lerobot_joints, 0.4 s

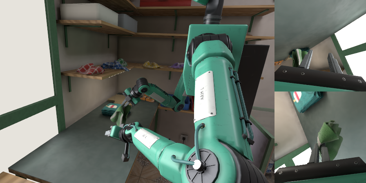R joints 12 6 -47 118 -21 -100 -40, 498 -43 1012, 63 -13 -77, -76 13 -64, 7. L joints -8 63 -41 125 -18 -21 28, 439 235 966, 74 -47 -48, 67 55 50, 46. Torso joints 824. Base. Camera 142 830 1387, 28 -92 -28, -95 -30 5
{"right_j1.pos": 12.2, "right_j2.pos": 6.2, "right_j3.pos": -46.8, "right_j4.pos": 118.2, "right_j5.pos": -20.6, "right_j6.pos": -99.6, "right_j7.pos": -39.5, "right_grip.pos": 7, "left_j1.pos": -7.6, "left_j2.pos": 63.0, "left_j3.pos": -40.9, "left_j4.pos": 125.2, "left_j5.pos": -17.5, "left_j6.pos": -21.5, "left_j7.pos": 28.1, "left_grip.pos": 41, "t1.pos": 824.4, "forward.pos": 0.0, "left.pos": 0.0, "turn_left.pos": 0.0}

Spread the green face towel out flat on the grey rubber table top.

{"right_j1.pos": 13.7, "right_j2.pos": 7.6, "right_j3.pos": -48.3, "right_j4.pos": 118.2, "right_j5.pos": -19.2, "right_j6.pos": -100.3, "right_j7.pos": -37.6, "right_grip.pos": 6, "left_j1.pos": -7.5, "left_j2.pos": 63.0, "left_j3.pos": -41.0, "left_j4.pos": 125.2, "left_j5.pos": -17.5, "left_j6.pos": -21.5, "left_j7.pos": 28.1, "left_grip.pos": 41, "t1.pos": 824.5, "forward.pos": -0.1, "left.pos": 0.0, "turn_left.pos": 0.0}
